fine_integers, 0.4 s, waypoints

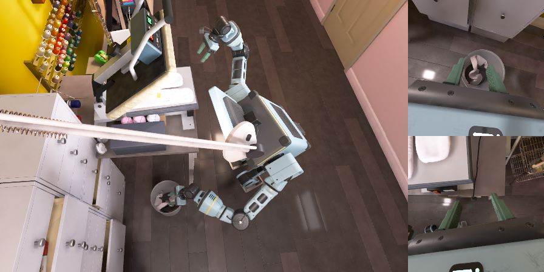R 253 -513 1013, 52 -6 -85, -13 -99 -1, 62. L 707 61 506, 62 -22 -76, -30 -95 3, 45. Camera 727 413 1986, -24 -40 -88, -90 42 5
25331,-51330,101307,29854,-1994,8534,6201,70692,6057,50578,27973,-4218,10322,4523

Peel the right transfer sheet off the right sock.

35290,-49995,102784,29413,-1944,9633,6201,68334,5210,63447,26478,-3140,5749,4523
